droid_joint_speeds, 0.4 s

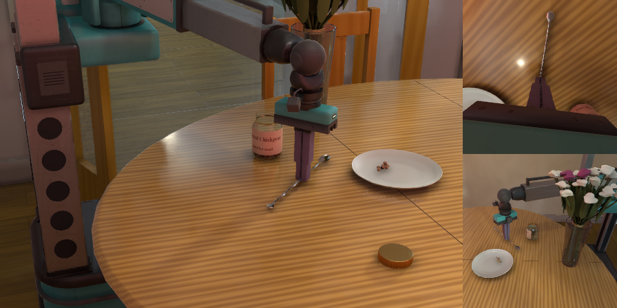R joints 70 86 272 0 -86 71, 326 -740 19, 0 0 -100, -64 77 0, 3. Torso joints 573. Camera -240 -1959 686, 28 86 -42, 95 -31 -1

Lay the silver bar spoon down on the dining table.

[0.00, -0.01, 0.000, 0.00, 0.01, 0.00, 0.72, 0.000]
